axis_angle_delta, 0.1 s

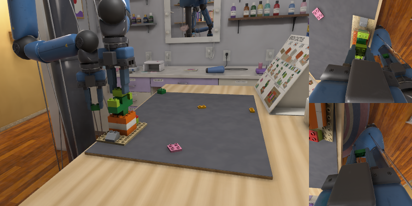R 317 -165 70, 0 0 -100, -68 -74 0, 30. L 478 -179 153, 0 0 -100, -94 -34 0, 30. Base. Camera 1035 -624 321, -65 70 -29, 74 67 -5

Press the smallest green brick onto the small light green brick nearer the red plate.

right position: 0.0 0.0 0.0; rotation: 0.93 0.36 -0.02 0.1; gripper: 0.0
left position: -0.1 0.0 -0.5; rotation: 0.30 0.90 0.31 0.1; gripper: 0.0
base: 0.0 0.0 0.0
